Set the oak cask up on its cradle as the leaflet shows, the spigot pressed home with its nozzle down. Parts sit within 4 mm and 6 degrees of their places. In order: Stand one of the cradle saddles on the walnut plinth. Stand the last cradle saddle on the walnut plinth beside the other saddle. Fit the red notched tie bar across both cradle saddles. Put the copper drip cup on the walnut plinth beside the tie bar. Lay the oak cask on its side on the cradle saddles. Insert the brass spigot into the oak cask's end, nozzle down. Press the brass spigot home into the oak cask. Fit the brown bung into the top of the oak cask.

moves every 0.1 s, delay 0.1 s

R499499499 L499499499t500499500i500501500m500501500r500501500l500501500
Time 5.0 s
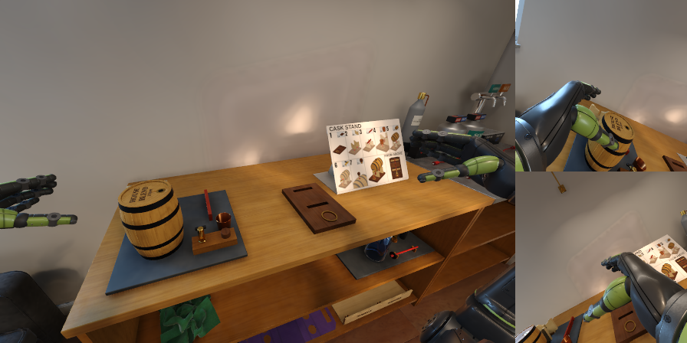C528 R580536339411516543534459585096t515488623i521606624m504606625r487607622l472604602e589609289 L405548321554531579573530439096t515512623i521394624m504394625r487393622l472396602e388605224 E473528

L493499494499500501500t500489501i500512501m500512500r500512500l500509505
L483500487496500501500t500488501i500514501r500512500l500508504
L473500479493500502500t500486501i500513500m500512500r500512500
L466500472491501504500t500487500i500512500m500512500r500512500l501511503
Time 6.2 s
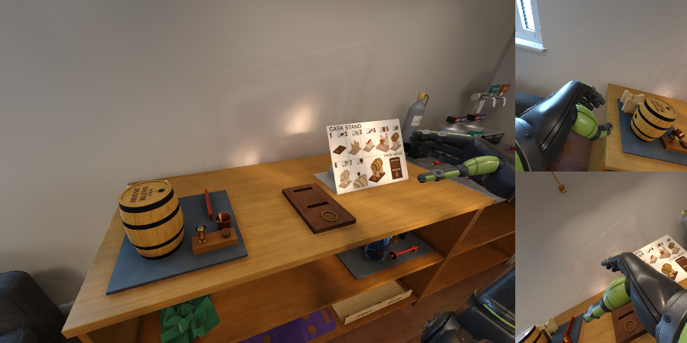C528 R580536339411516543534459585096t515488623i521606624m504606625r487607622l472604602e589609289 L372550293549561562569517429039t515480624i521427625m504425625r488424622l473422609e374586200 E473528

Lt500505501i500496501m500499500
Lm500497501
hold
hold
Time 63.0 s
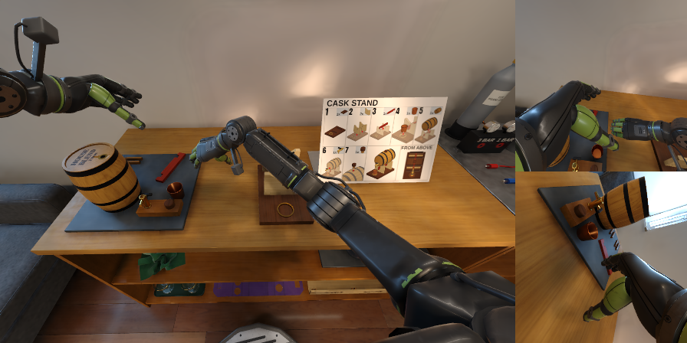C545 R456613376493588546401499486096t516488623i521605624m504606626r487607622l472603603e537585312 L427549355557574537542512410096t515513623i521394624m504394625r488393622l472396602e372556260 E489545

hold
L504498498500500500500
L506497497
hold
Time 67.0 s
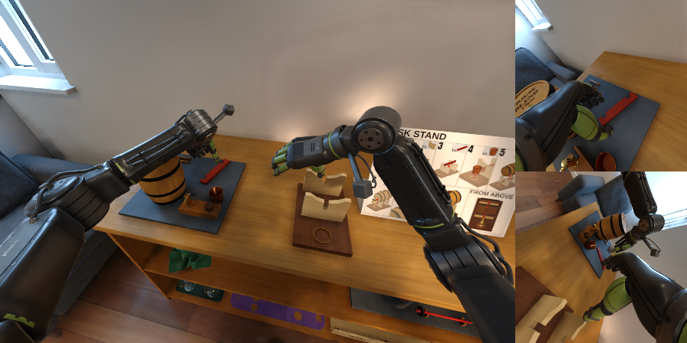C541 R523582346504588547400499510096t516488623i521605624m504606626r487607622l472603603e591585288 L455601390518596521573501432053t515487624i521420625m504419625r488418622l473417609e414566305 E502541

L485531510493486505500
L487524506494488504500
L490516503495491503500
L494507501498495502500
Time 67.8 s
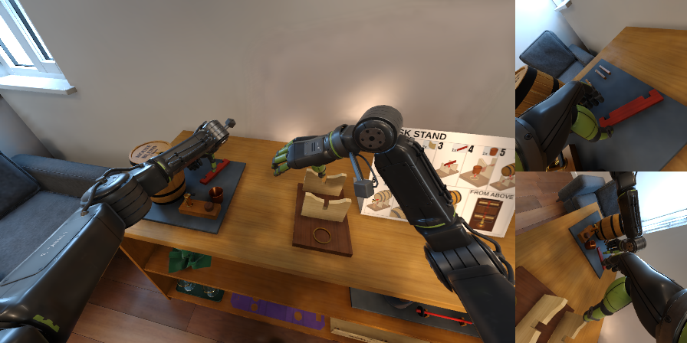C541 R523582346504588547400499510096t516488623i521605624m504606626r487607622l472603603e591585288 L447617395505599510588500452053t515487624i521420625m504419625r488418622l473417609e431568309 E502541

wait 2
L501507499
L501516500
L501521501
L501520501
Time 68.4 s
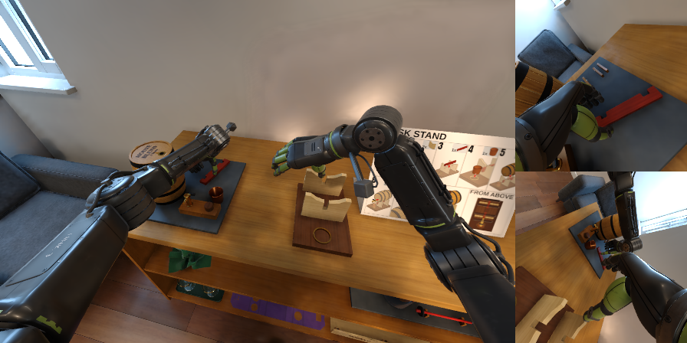C541 R523582346504588547400499510096t516488623i521605624m504606626r487607622l472603603e591585288 L448622395505599510588500452053t515487624i521420625m504419625r488418622l473417609e432569309 E502541

L501517501
L500514500500500500500
L500507499
hold
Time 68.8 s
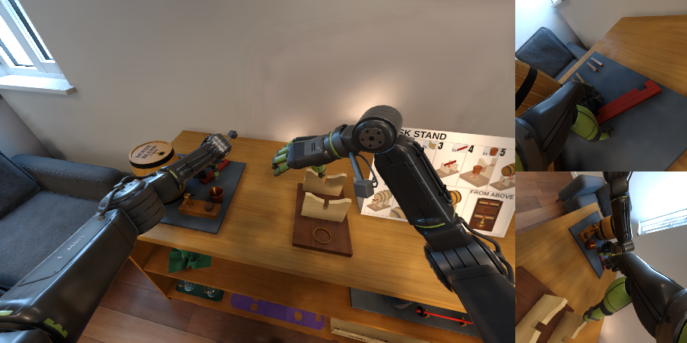C541 R523582346504588547400499510096t516488623i521605624m504606626r487607622l472603603e590585288 L448629396505599509588500452053t515487624i521420625m504419625r488418622l473417609e437572309 E502541

hold
hold
Lm500500501
L500500498t500488500i500512500m500511501r500512500l499511500
hold
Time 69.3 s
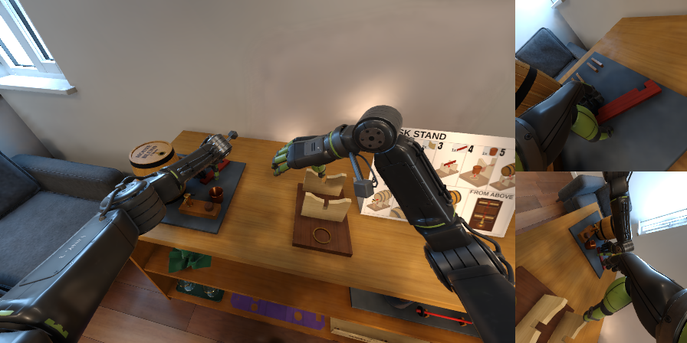C541 R523582346504588547400499510096t516488623i521605624m504606626r487607622l472603603e590585288 L448629397504599510588501452052t515487624i521420625m504419625r488419622l473417609e437572309 E502541

Lt500489500i500512500m500512500r500512500l500510500
Lt500490500i500508500m500513500r500511500l500511500
Lt500491500m500508500r500505500l500505500
Lt500503500i500500499m500505500r500500499l500505500
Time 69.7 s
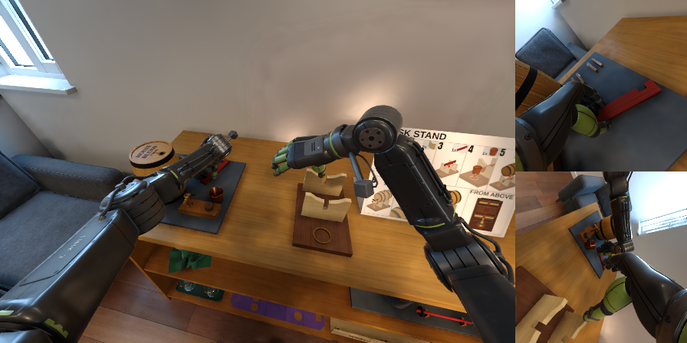C541 R523582346504588547400499510096t516488623i521605624m504606626r487607622l472603603e591585288 L448629397504599510587501452027t515475625i521433626m504434626r488434622l472433610e437572309 E502541

Lt501491497i500506498m500502498r500503499l500504500
Lt501480494i500511497m500504498r500503499
Lt502472491i500514496m500505498r500503499
Lr500504499
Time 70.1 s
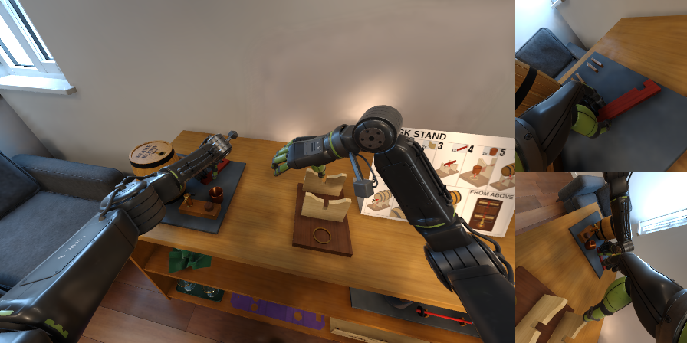C541 R523582346504588547400499510096t516488623i521605624m504606626r487607622l472603603e590585288 L448629396505599510587501451025t516474624i521434625m504434625r487435622l472438610e437572309 E502541

Li499514496m501506498
Li499515496
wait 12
L500498498
hold
L499496499
L499494498
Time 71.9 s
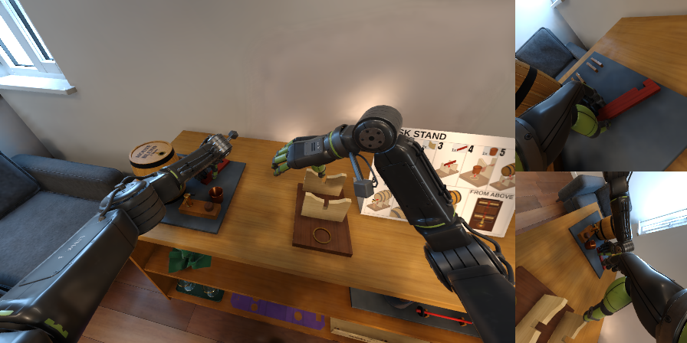C541 R523582346504588547400499510096t516488623i521605624m504606626r487607622l472603603e591585288 L449629396505599509587500452025t516474624i521434626m504434625r487435622l472438610e437572309 E502541

L499492498
L500491498e499493502
L500489499
L499487499t500475492i499515495r501505498
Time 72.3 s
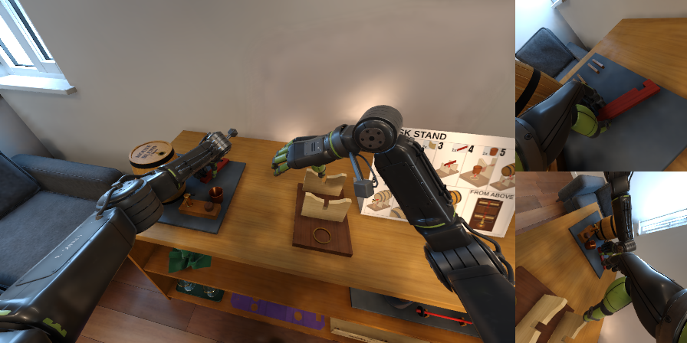C541 R523582346504588547400499510096t516488623i521605624m504606626r487607622l472603603e591585288 L448626396505599509588500452025t516474624i521434626m504434625r487435622l472438610e436571309 E502541

L500486498
L500490498
Lr500503499
hold
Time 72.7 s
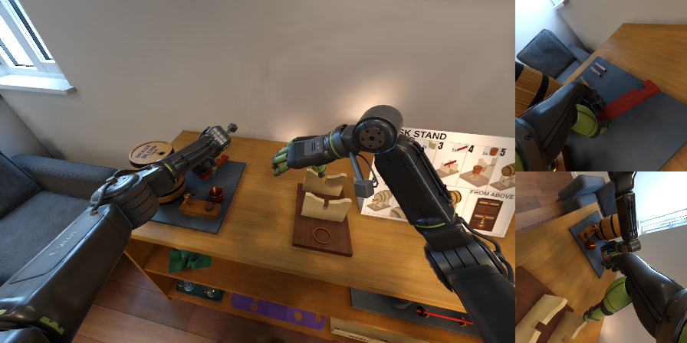C541 R523582346504588547400499510096t516488623i521605624m504606626r487607622l472603603e591585288 L449622396505599509588500452025t516474624i521434626m504434625r488436621l472438610e434568309 E502541

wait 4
L499498498
hold
hold
hold
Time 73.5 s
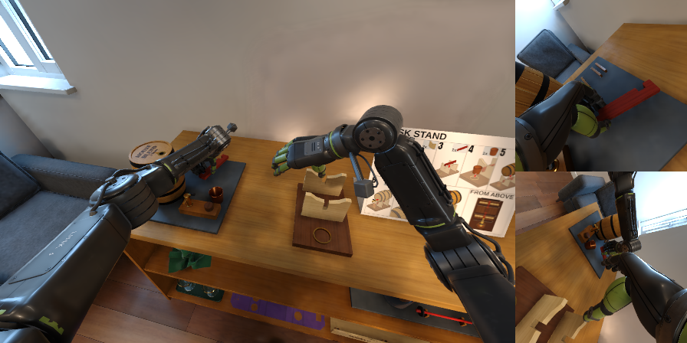C541 R523582346504588547400499510096t516488623i521605624m504606626r487607622l472603603e591585288 L448622396505599509588500452025t516474624i521434626m504434625r488435621l472438610e434568309 E502541

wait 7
R499499499503498496500t499517502i500485502m500490500r500489500l500491504 L500492497501504500500
R499500498507496493500t499518502i500483502m500488500r500488500l500490505 L502485495503508500500
R499501498510494490500t500515501i500487501m500489500r500489500l500489505 L505480490504513500500
R499502498511493489500t500511500i500490500m500488500r500489500l500488502 L510479485505516500500
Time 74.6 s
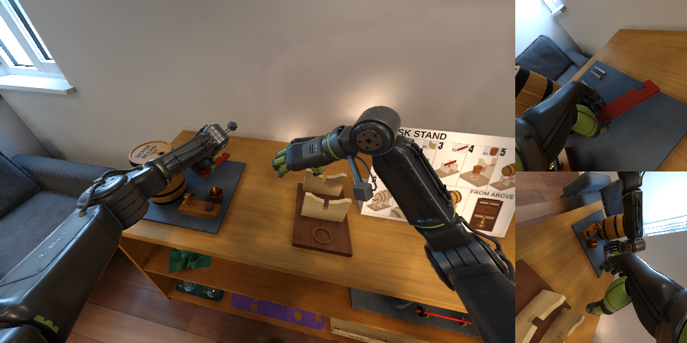C541 R523582346508585553400506506075t515504625i521590626m504596626r487596622l472593608e591584288 L449618395506599512583502445025t516474624i521434626m504434625r488435621l472438610e429568308 E502541

R499503498512493488500t500511500i500491500m500488500r500489500l500488501 L513478480505518501500
R500504498513493488500t500512500i500491500m500488500r500489500l500489500 L514478476505518501500
R501504499513493488500i500490500m500488500r500488500l500497499 L515478473505518501500
R500504499512492488500t500501499i500499499m500499499r500492500l500499500 L515479470506518500500e471496488
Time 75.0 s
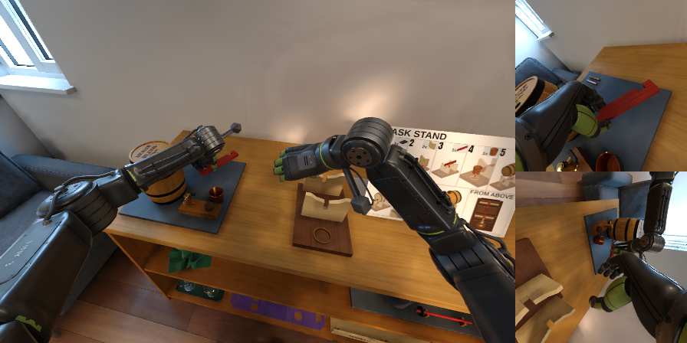C541 R524583346516571569403523498048t515517625i521579626m504581626r487582622l472578609e593584287 L455608387508598518566508425025t516474624i521434626m504434625r488435621l472438610e415569305 E502541

R500505499512492489500t501507499i500495499m500497499r500494500l500498500 L515480468506518500500
R500505499512492489500t500501500 L514480467506517501500
R500506499511491488500t500506499i500493499m500496500 L514480466506517501500
R500506500511491488500t500499500i500499500m500497500 L513479465506518501500
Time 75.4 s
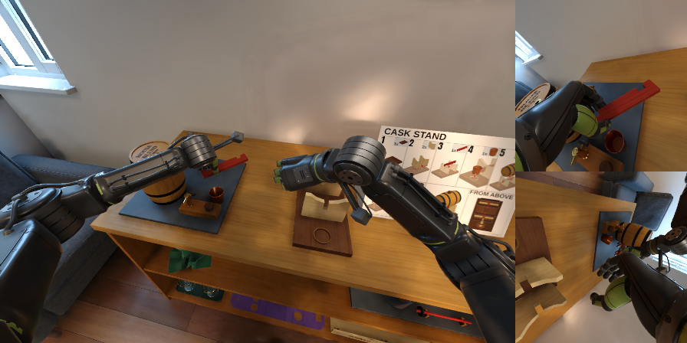C541 R524585347517554582409541493039t515521624i521573625m504576625r487575622l472576609e595584286 L461600374511596525544517412025t515474624i521434626m504434625r488435621l472438610e403568299 E502541

R500506500511491489500t500504499i500499500m500499500 L512478464507518501500
R500506499511491488500t500497501i500502501m500498501 L510478465507516500500e477492485
R500506499511491488500 L508481470507513499500
R499506499511491488500m500499500 L505485477505510499500
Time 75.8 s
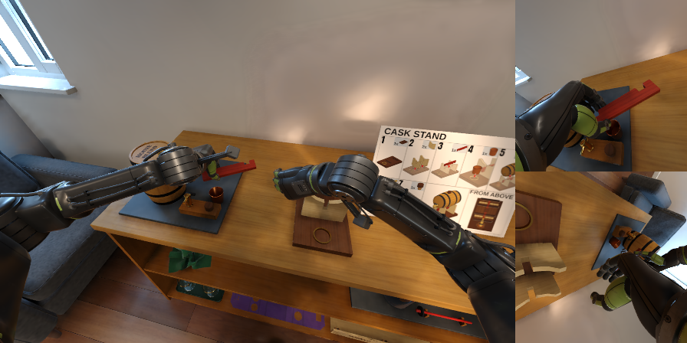C541 R523587348514537592419558489036t515522624i521573625m504574625r487574622l472576609e597584284 L466591359517593532521528406025t515474624i521434626m504434625r488435621l472438610e393565293 E502541

R498506499511491488500 L503492487503506500500
R498506499510491488500
R497506499510491487500 L501499499
R496506499510491487500
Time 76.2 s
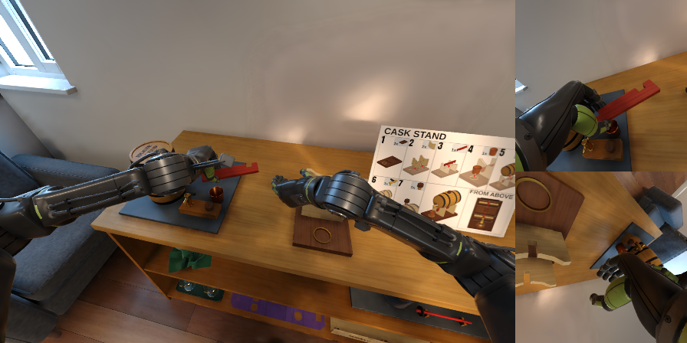C541 R522590348506519598433573490038t515520625i521573626m504573625r487574622l472576609e600584282 L467588355520592534514532406025t515474624i521434626m504434625r488435621l472438610e389564290 E502541

R495506498510492487500
R494506497509492487500
R492506497509491487500 Lt499475492m500505499
R490505497510492486500
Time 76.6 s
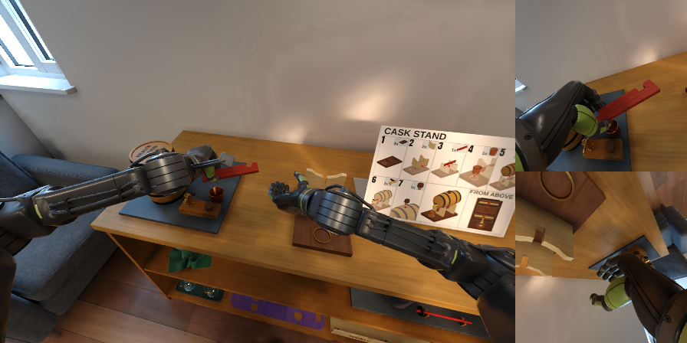C541 R519592348496505600450586494038t515520625i521573626m504573625r487574622l472576609e600585281 L467588355520592534514532406025t515474624i521434626m504434625r488435621l472438610e389564290 E502541

R488505496510492486500
R486504496509493486500
R485504496509494486500
R482504495509494485500
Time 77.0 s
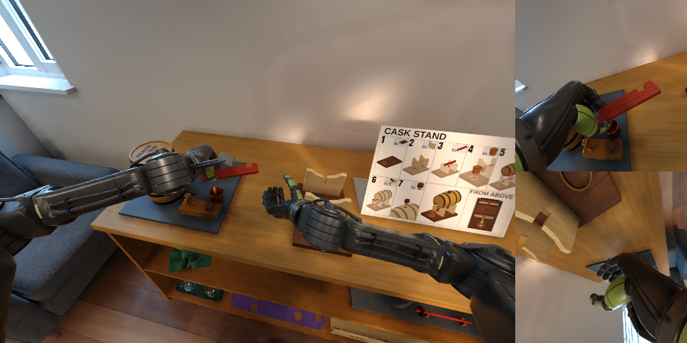C541 R513594346484492598469595503038t515520625i521573626m504573625r487574622l472576609e598585283 L467588355520592534514532406025t514474624i521434626m504434625r487435621l472438610e389564290 E502541

R479503494509494485500
R475503494510495485500
R471502493510496485500
R468501493510497485500
